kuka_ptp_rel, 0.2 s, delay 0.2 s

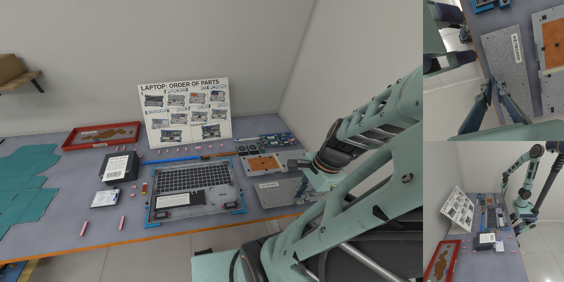R joints -7 -5 -54 139 -6 43 -133, 216 -214 868, 0 -1 -100, 100 0 0, 11. Torso joints 243. Base. Camera 1 123 1384, 71 -10 -69, -14 -99 0

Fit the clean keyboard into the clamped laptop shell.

SET_base({forward 0.0, left -3.7, turn_left 0.03})
